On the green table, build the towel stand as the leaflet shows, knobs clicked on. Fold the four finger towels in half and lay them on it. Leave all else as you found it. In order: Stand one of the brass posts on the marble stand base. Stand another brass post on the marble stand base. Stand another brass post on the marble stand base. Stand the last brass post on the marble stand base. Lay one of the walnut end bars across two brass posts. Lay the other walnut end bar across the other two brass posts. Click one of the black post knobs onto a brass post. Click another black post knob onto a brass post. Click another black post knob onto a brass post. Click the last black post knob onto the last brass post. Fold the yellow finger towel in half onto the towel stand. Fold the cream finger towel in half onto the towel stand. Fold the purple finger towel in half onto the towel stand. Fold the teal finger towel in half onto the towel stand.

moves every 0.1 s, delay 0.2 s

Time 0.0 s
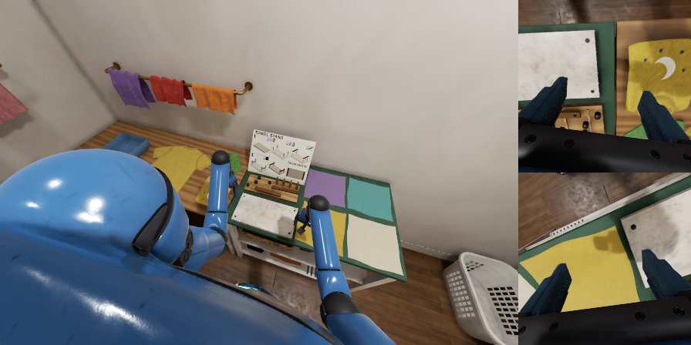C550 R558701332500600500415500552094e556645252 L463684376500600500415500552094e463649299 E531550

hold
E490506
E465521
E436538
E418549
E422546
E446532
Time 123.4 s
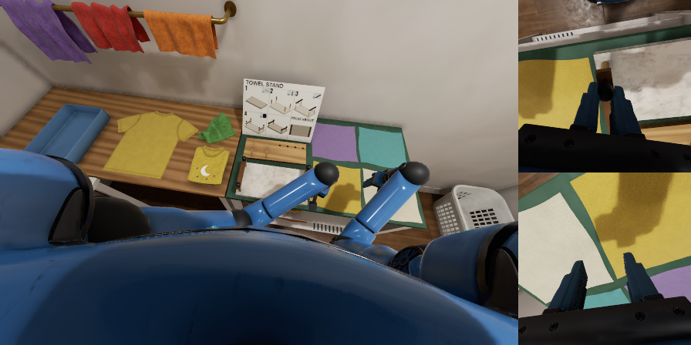C564 R625675319508598518408500540049e570647254 L557677313504600508412500548019e486640274 E508564

L500500500
hold
L500502500
L500505500
L500505500
L500505500
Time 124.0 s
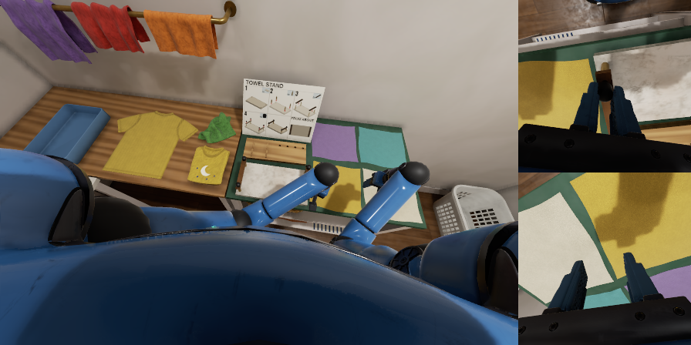C564 R625675319508598518408500540049e570647254 L557678313504600508412500548019e485640273 E508564

L500505500
L500505500
L500506500
L500508500
L500510500
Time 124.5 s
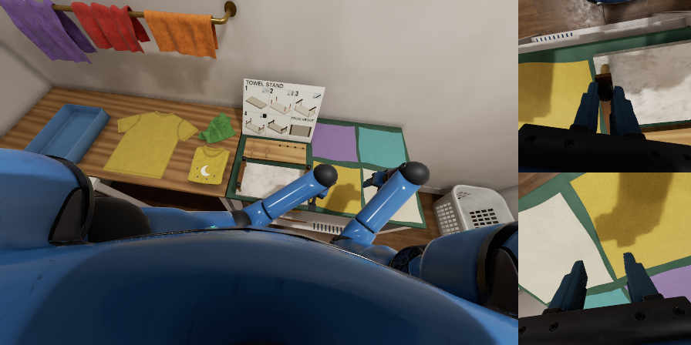C564 R625675319508598518408500540049e570647254 L557680313504600508412500548019e485641274 E508564

L500511500
L500500501
hold
L501500501
hold
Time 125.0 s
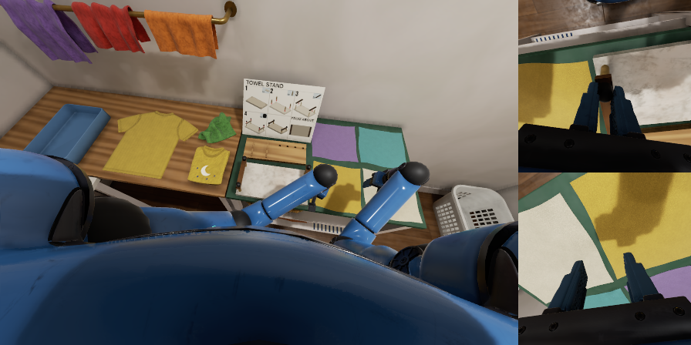C564 R625675319508598518408500540049e570647254 L557680313504600507412500548019e485641273 E508564

hold
hold
hold
L500499500500500500531
hold
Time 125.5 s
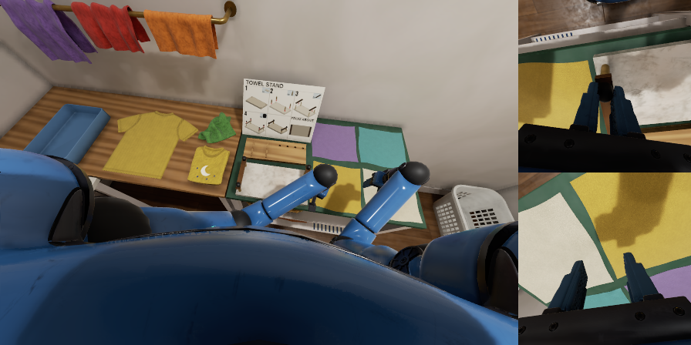C564 R625675319508598518408500540049e570647254 L557680313504600508412500548019e485641273 E508564

hold
hold
hold
hold
hold
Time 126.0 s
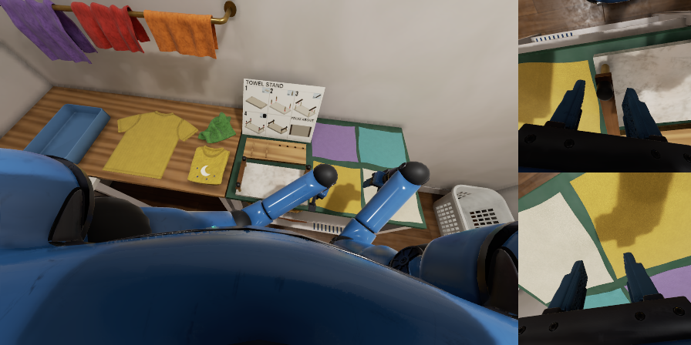C564 R625675319508598518408500540049e570647254 L557680313504600508412500548050e485641273 E508564

hold
L500493500502499499500
L500485501503499498500
L500483501504500498500
L501485501504500498500
L501491500
L500497500
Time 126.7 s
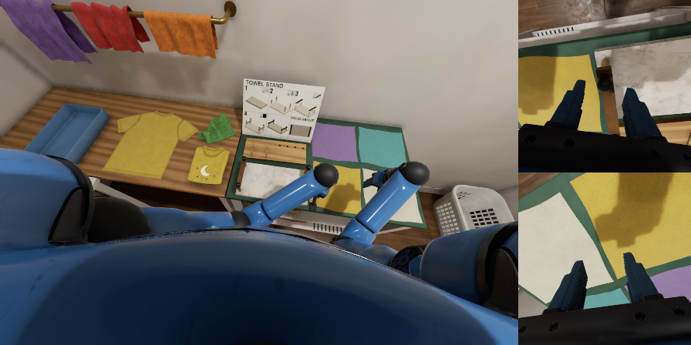C564 R625675319508598518408500540049e570647254 L557674313507599513412500547050e485641272 E508564

hold
hold
B500497500
B500489500
B499478499
B498468498
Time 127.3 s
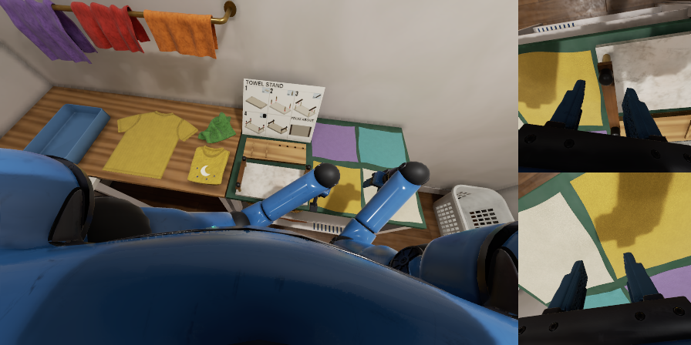C564 R625675319508598518408500540049e572647254 L557673313508599514412500547050e487641272 E508564

B498460498
B498457498
B498459498
B499465498
B499473499
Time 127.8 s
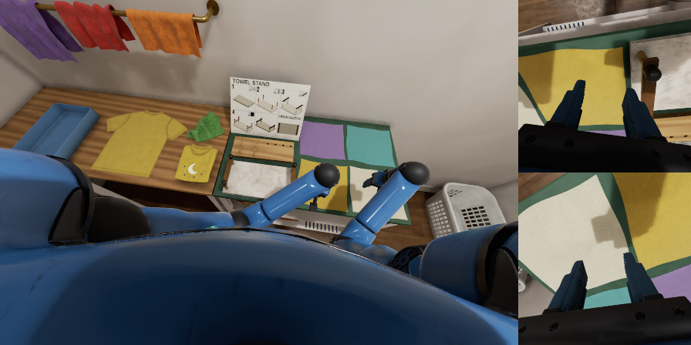C564 R625675319508598518408500540049e571647254 L557673314507599514412500547050e486641272 E508564

B499484499
hold
hold
hold
hold
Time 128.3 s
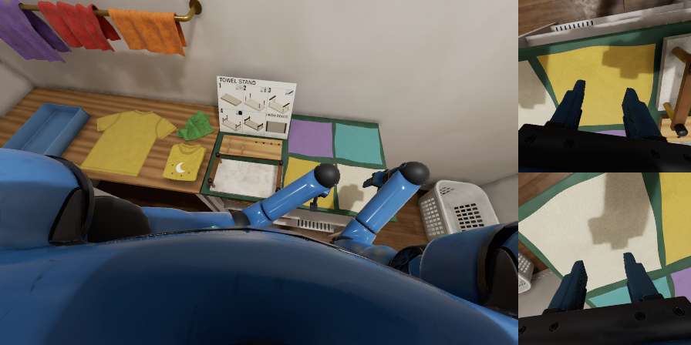C564 R625675319508598518408500540049e569647254 L557673313507599514412500547050e484641272 E508564

hold
hold
hold
hold
hold
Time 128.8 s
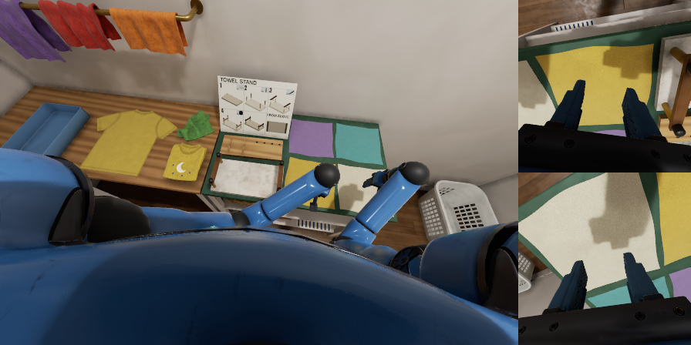C564 R625675319508598518408500540049e569647254 L557673313507599514412500547050e484641272 E508564

R498499500500499500500 L499500501500501500500
R498500501500497500500 L500500501500502500500
R497501501499495500500 L500500502500503501500
R495501502499493499500 L499501504500505501500
R493501503499491499500 L498502505500507501500
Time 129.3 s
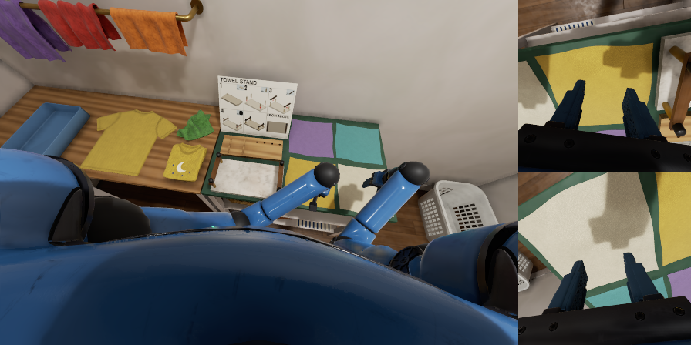C564 R624675319508598518407500537049e570647254 L557673314508599513413500549050e485641273 E508564

R491501504499488499500 L497502506499508501500
R489502504498485499500 L497502508499510501500
R487503504498484498500 L497502510500511502500
R487503505498483498500 L497502510500512502500
R487502506498482499500 L497503510500513502500
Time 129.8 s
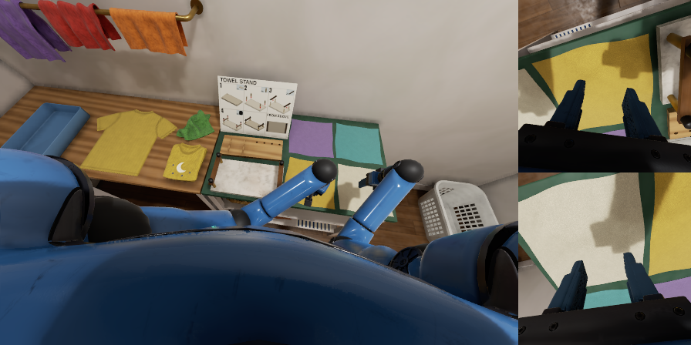C564 R620676321506598517401503515049e568648254 L556674317507599511422498562050e485640275 E508564

R486502506498481499500 L496503510500513502500
R486502505497481498500 L496503510499513502500
R486502505497482498500 L496503510499513502500
R486502505498482499500 L497502510500513502500
R487502505498482499500 L497502510500513502500
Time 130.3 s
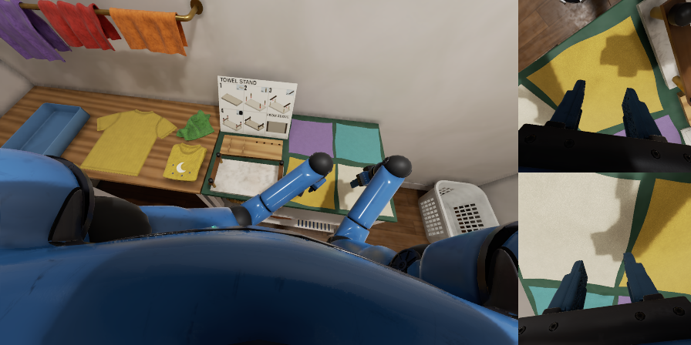C564 R612678324504599514402507479049e567648255 L554676323506599509440496580050e485639278 E508564

R487503505498482499500 L496503510500512502500
R487502505498482498500 L496503510500512502500
R486502505498482498500 L496503510500513502500
R486502505498482499500 L496503511499513502500
R487502505497482499500 L497503511499513502500
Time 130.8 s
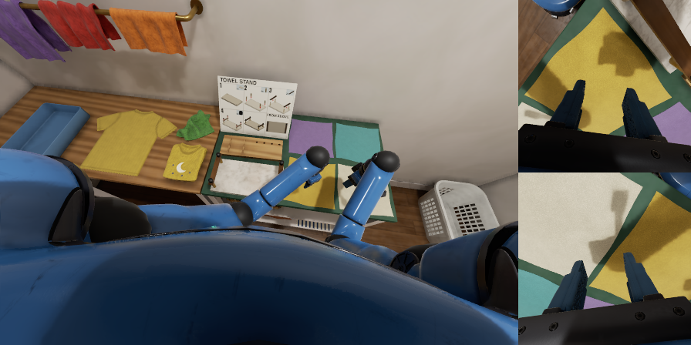C564 R604679327502599511416508446049e566648256 L552677329504600507462495592050e486638281 E508564

R487503505497481498500 L497502510500513502500
R487503505498481498500 L496503510500512502500
R487503505498482499500 L496503510500512502500
R487504505498482499500 L497505510500513502500
R487509506498483499500 L496510510499513501500
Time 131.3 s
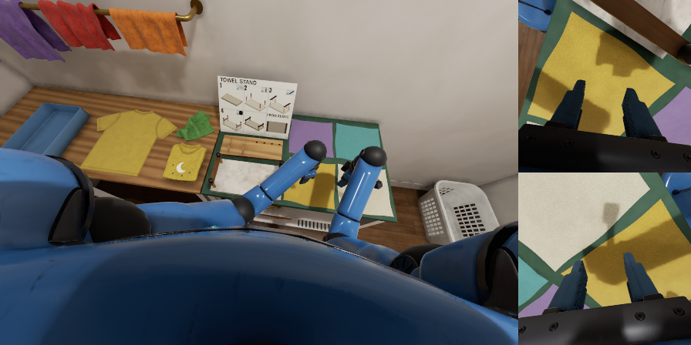C564 R597681330502600506441507419049e565647257 L550679335501600506486495599050e487637284 E508564

R488514506497483500500 L495516510498513501500
R490516505497485501500 L496519510498512501500
R492517505498487501500 L497519508498510500500
R494515504499490501500 L497516506498508500500
R495511503499493501500 L497512505498506500500
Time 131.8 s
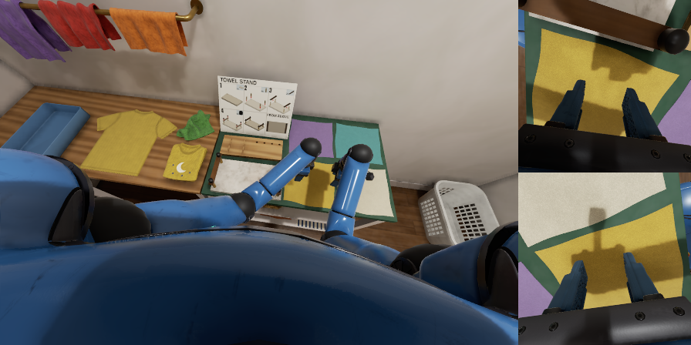C564 R591688333501600502469502405049e564647259 L548687340500600502511498599050e487635287 E508564

R496507501499495500500 L498507503499504500500
R498504501500497500500 L499505502500502500500
R499502500500499500500
hold
hold
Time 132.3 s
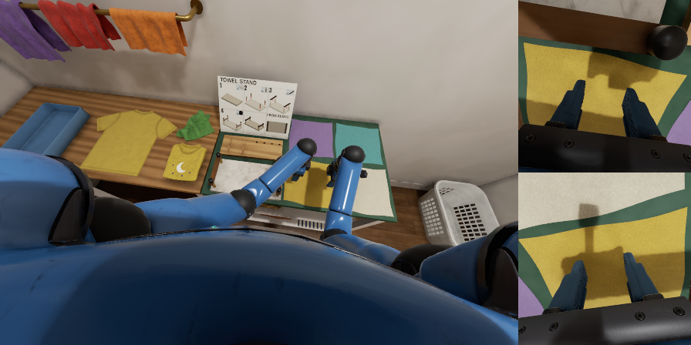C564 R589693334500600500480500402049e564647259 L547693343500600500519500598050e488634289 E508564

hold
R500503500 L500503500
R500506500 L500507500
R501510499 L500510500500501500500
R501512499 L501512500
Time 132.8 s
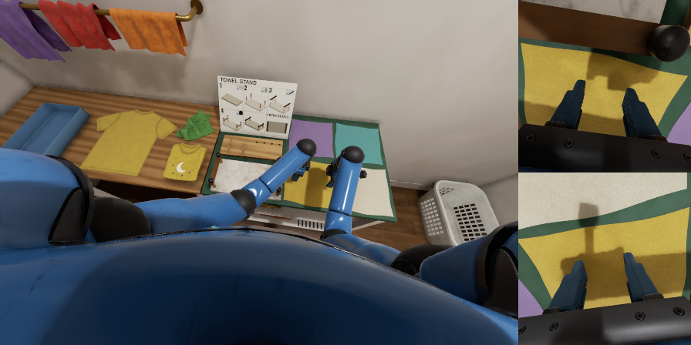C564 R589695334500600500480500402049e564647259 L547695343500600500519500598050e488634289 E508564

R501513499 L501513500
R501513499 L500513500
R500511499 L500510500
R500507499 L501507500
R500503499 L501504500
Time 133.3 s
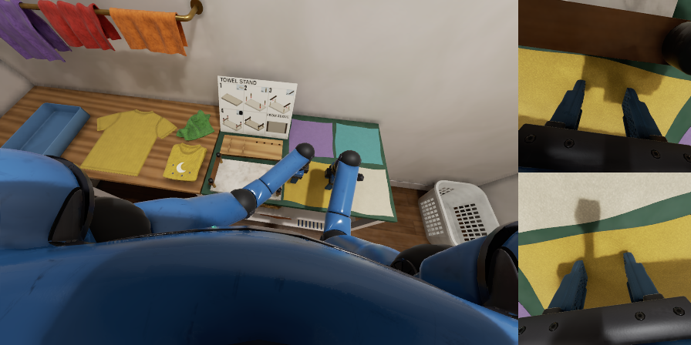C564 R589701334500600500480500402049e563647258 L547701343500600500520500598050e488634289 E508564

R500501500 L500501500
hold
hold
hold
R500500500 L500501500
R500501500 L500502500
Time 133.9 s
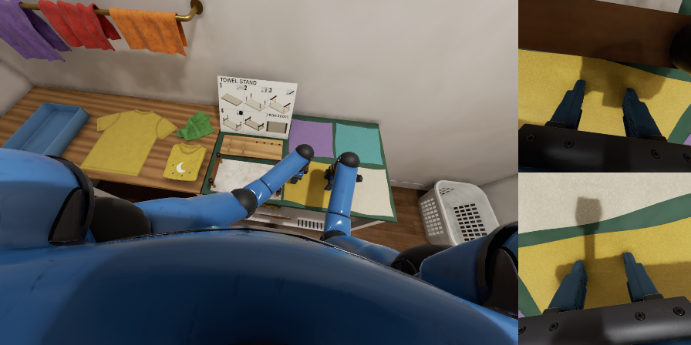C564 R589702334500600500480500402049e563647258 L547702343500600500520500598050e488634290 E508564

R500502500 L500502500
R500502500 L500503500
L500503499
R500501500 L500503499
R500502500
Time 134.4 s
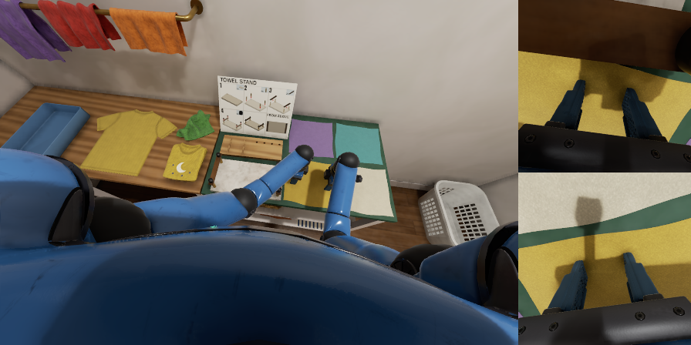C564 R589703334500600500480500402049e563647258 L547704343500600500520500598050e488634290 E508564

L500503500
R500501500
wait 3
R500501500
R500502500
hold
R500502500500500501496 L500503499499500500495
hold
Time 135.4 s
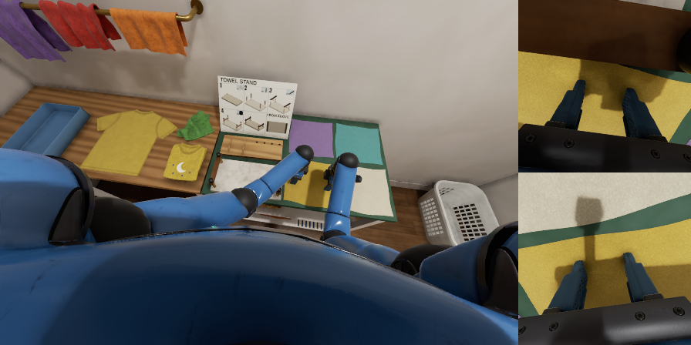C564 R589704334501600500480500402049e564647259 L548704343500600500520500598050e489633290 E508564

R500503500
hold
hold
R500502500
R500502500500500500494 L499503499500500500494
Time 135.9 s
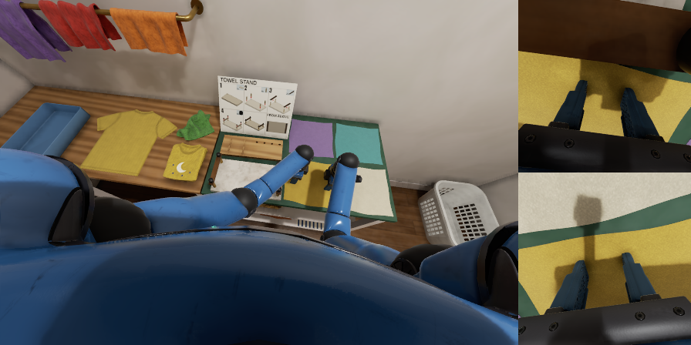C564 R589704334500600500480500402046e564647259 L548704343500600500520500598046e489633290 E508564

hold
R500502500500500500494 L499503499499500500495
hold
L500503500500500500497
hold
